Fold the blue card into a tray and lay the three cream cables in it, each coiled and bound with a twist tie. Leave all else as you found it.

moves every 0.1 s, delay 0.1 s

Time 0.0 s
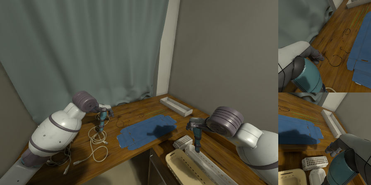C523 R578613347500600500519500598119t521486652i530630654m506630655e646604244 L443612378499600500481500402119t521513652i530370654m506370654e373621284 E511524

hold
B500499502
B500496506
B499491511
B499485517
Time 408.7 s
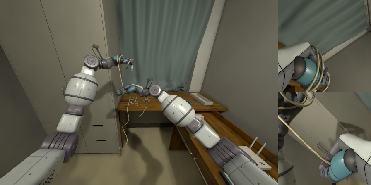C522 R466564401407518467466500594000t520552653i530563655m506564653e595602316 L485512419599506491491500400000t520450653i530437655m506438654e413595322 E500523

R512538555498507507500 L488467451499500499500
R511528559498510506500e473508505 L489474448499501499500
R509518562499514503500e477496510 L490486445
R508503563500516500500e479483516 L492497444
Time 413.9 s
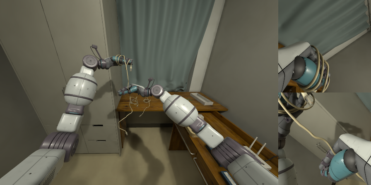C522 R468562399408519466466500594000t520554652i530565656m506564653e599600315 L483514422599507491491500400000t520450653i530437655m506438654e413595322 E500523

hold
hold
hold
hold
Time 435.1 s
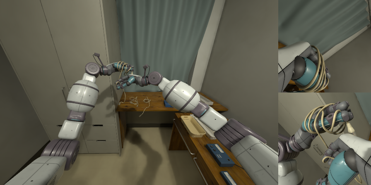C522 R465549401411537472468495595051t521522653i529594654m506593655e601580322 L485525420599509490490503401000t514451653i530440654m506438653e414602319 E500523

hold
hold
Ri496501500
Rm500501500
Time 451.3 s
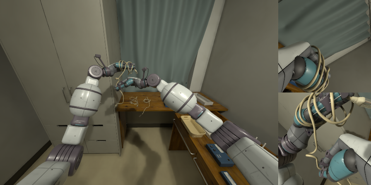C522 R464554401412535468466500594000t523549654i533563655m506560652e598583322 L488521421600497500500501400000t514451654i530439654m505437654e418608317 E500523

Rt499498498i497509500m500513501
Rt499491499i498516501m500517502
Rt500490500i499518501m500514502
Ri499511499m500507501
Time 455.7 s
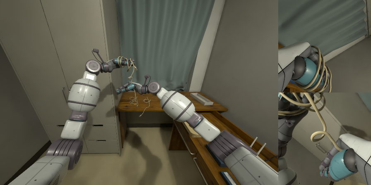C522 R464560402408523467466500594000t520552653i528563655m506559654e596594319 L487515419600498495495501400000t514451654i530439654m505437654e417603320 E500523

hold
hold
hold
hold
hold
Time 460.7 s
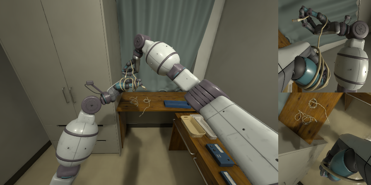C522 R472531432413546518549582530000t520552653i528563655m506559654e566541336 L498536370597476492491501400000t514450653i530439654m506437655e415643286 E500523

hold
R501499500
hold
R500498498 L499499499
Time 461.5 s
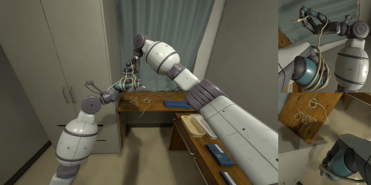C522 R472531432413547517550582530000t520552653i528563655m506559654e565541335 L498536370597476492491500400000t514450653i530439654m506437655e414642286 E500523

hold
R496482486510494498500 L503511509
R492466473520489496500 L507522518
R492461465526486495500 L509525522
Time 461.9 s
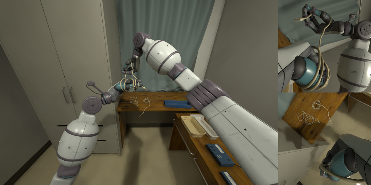C522 R471527428413546517549577540000t520552653i528563655m506559654e567541335 L499539373597476492491500400000t514450653i530439654m506437655e415643285 E500523

R492468465527485495500e530502495 L508520522
R492478465528484494500e532507494 L506516523
R492485466529484495500e532512493 L505511523
R492491466528484495500e531517492 L504508524
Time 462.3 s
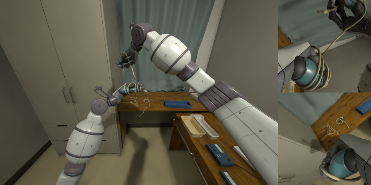C522 R467514414414547518542549576000t520552653i528563655m506559654e579542333 L502547382597476491491501400000t514450653i530439654m506437655e418644286 E500523

R493494464528484495500e530518492 L504504525
R495500458526485495500e530520491 L503501528
R497506453523487496500e531522489 L502497531
R500512451517490497500e530521488 L501489532
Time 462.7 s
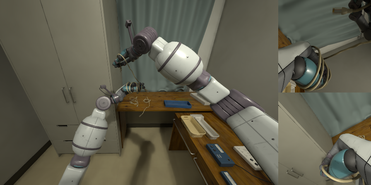C522 R465513400414547518528516595000t520552653i528563655m506559654e592549329 L503548391597476491491500400000t514450653i530439654m506437655e421641290 E500523

R504522453512493498500e528522487 L499485531
R508532459506496498500 L498481527
R510537465501498499500 L496476524
R512544473 L495472518
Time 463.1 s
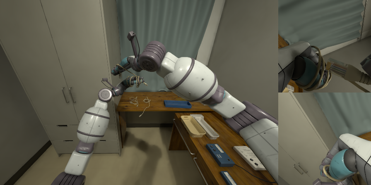C522 R467524380413546517516494598000t520552653i528563655m506560654e605560324 L503540405597476491491501400000t514450653i530440654m507437655e423633300 E500523

R513548482e521527484 L493470513
R512550493e519526484 L492468506
R511551502e514527484 L491466500
R510554513e509530486 L489464493
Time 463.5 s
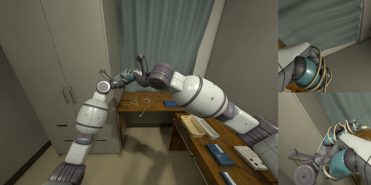C522 R473542376413547513511494599000t520554653i529564655m506561654e615571316 L500529407597476493493501400000t514452654i530441654m507439655e422625306 E500523

R509555519e505533488 L488463489
R504547513e500533491 L490470493
R500527505e497527494
Re496525495
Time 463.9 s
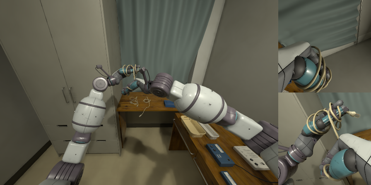C522 R478553382416552513510491599000t520554653i529564655m506561654e620575312 L498523403597475493494502400000t514452654i530441654m507439655e420624307 E500523

L496483500
hold
hold
hold
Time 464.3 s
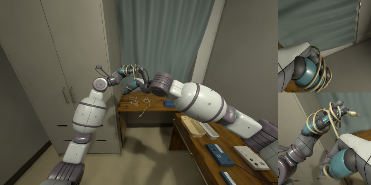C522 R478553383417554515512491599000t520554653i529564655m506561654e619574313 L497522403596473493493503400000t514452654i530441654m507439655e421624307 E500523

hold
hold
R498511500 L497487501
R498502500497506512500 L497492501
R498497500499508514500t503511495i500490496m500500498 L498495501
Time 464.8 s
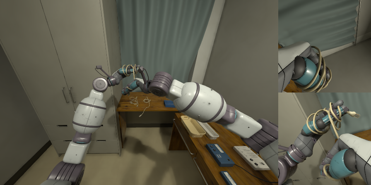C522 R478553382418555515512492599000t520553653i529564655m506561654e619573313 L497522403596473493493503400000t514452654i530441654m507438655e421624307 E500523

R500497501500509515500t502495499i501505500m500511501 L498498500
R502499502502512517500t501483500i501515499m500517500e493535494 L498498500
R503503503504514518500t501480500i501516499m500513500
R503505502505514517500t502477501i501518499m500511500
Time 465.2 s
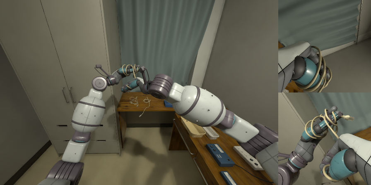C522 R477549383413542524522492597000t520554652i529567655m506569654e617580312 L497523403596475492492501400000t514451654i530440654m507438655e420623308 E500523

R503506502505514517500t501475502i501516500
R502507501505515518500t500475502i501514501
R503509501505516519500t499475502i500511501e473555490
R503510500506517520500t498476501i500509501e469556488 Lt511466486
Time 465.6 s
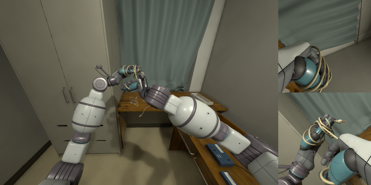C522 R478547384412525540538488592016t523544652i530580653m506580654e612593311 L498524403597475492492501400000t514451654i530441654m507438655e420624307 E500523

R504510499508517520500t498475501i499509501m500502501e465559486
R504509498510518520500t498478500m500503501e461562484
R500509497511516516500t495484499i500497500m500503500
R498508496513516514500t493488499i500494500
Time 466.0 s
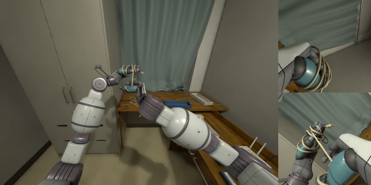C522 R480546386417506555554489583039t526527653i530590654m506582655e603607308 L497523402597475493493501400000t514452654i530441654m507438655e419624307 E500523

R499508495515516512500t492491499i500494500 L499493504
R499509493517516511500t491493499e462544483
R499509492518516509500t490495499e465539483
R498509492519516508500t490496500e466535484
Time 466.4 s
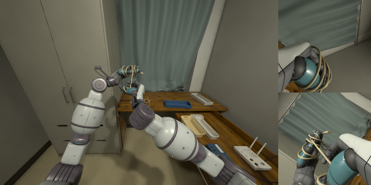C522 R480545386426490566567486573039t526525653i530584654m506584654e592619306 L497524402596475493493502400000t514452654i530441654m507439654e419625306 E500523

R498510492519516508500t490496500e467532485
R498511492519516508500t491496500e468529486
R498511492518515507500e470524488
R497512492513511505500t493493499
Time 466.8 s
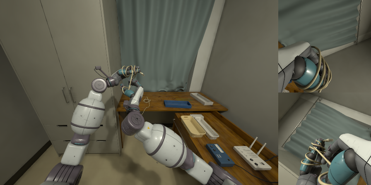C522 R481542386440468574580476555032t521531654i530584654m506584654e583627303 L497524402596474493493502400000t514452654i530442653m507439654e419625306 E500523

Rt494492499
R498514492
Rt495491500
hold
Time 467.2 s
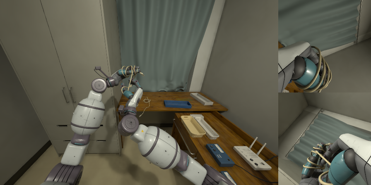C522 R482541386446460574584473547029t520534653i530584654m506584654e579629302 L496524402596474493493502400000t514452654i530442653m507439654e419625306 E500523

Rt496490500
hold
R498514496500501498500t496486499i500503500m500503500
R499513500496499492500t496481498i500507500m500507500
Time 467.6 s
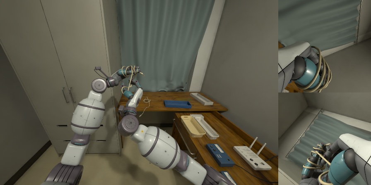C522 R482541386446460574584473547030t520534653i530584654m506584654e579629302 L496524402596474493493502400000t514452654i530442653m507439654e419625306 E500523

R502512503494498488500t496476498i500510500m500510500e524490501
R502511504493497486500t497474497i500511500m500511500e528484503
R502511506493497485500t497476497i500508500m500509500e528481504
R501508507493497485500t497480497i500505500m500505500e527477506
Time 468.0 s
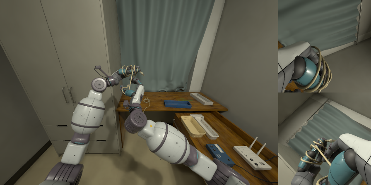C522 R482543389436480574575463555057t521517652i530595654m506595654e588622305 L497523402596475493493502400000t514452654i530441654m507439655e419624306 E500523

R501507509493497485500t497487498e526474507
R502505511492496485500t498493499e525470508
R502504512492496484500t499499500e525466509
R503502512492496484500t500503500e523462510
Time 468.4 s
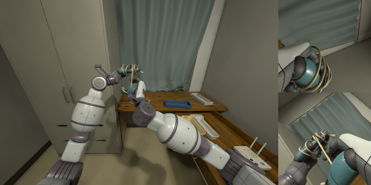C522 R482545393429504570561455565073t519504651i530598654m506598654e600610308 L497522403597475492492501400000t514451653i530441654m507438655e419623308 E500523

R503501510493497488500t500506500
Rt501508500
R500502503499500498500t501508500
Rt501507500
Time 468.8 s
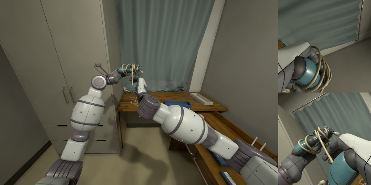C522 R483546395428519566552452571067t519511651i530598654m506598654e607598311 L497522403597476492491500400000t514451653i530440654m506438655e419622308 E500523

Rt502506500
Rt502506501
Rt502505501
R500501502t501505501 L500500500
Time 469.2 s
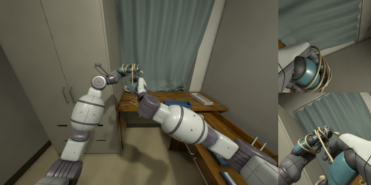C522 R483546396428519567552452570060t521518652i530598654m506598654e607598311 L497522403597476492491500400000t514451653i530440654m506438654e418622308 E500523

hold
R500501501
hold
Rt500499500
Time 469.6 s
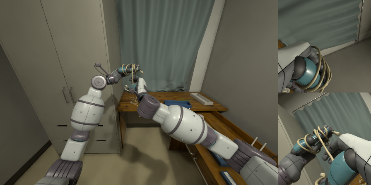C522 R483546396428519567552452570057t522521652i530598654m506598654e607598311 L497522403597476492491500400000t514451653i530440654m506438654e419622308 E500523

R501500498t500499501
R502499493498503502500t500498501
R504498487497506504500t500498501
R504497483497507504500
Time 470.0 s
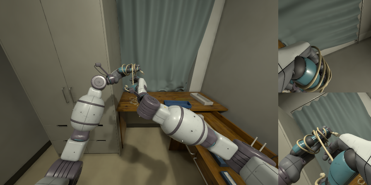C522 R483546395429519568554453570057t522521653i530598654m506598654e607599311 L497522403597476492491500400000t514451653i530440654m506438654e418622308 E500523

R504497483498507504500t499497500e490506502
R504497482498507504500t499496500e491505502
R505498482498506504500t498495500e492506501
R506499480499505503500t497494500e494507499
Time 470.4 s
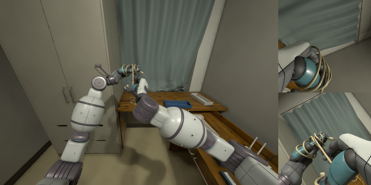C522 R486544388435518574564461566056t524522654i530598654m506598654e603601312 L497523403597476492492500400000t514451653i530441654m506438654e419623308 E500523

R507500478500504503500t496493499e497508498
R507499476501503502500t495491499e500507496
R508500475502503501500t495490499e503507495
R509499473t494488499e506507493
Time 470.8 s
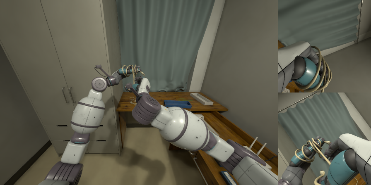C522 R489542382438520576568465565054t525524654i530598654m506598654e601602313 L497523401597475493493501400000t514452654i530441654m507439654e419624307 E500523

R510501470t493487499e509508491
R511500468t492486498e511508490
R510501468t491485498e511509489
R507503473t490484498e509510490
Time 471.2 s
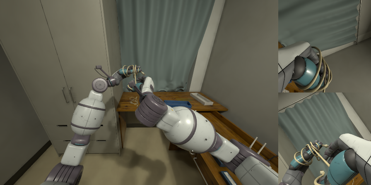C522 R493540376439522576568467565054t525523654i530598654m506598654e603600312 L498523400597475494494502400000t514454654i529443653m507440654e419625306 E500523

R500500501500500500500t490483498 L500500500500500500500
R499501502t489482497
hold
Rt497494498
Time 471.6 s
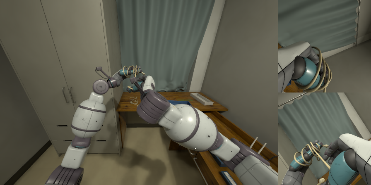C522 R494539376438526574568469567067t517511652i530598654m506598654e603599313 L499524399596474496497504400000t514453654i529443653m507439654e420627304 E500523

Rt498496499
Rt499498499
Rt500500499
Rt500502499
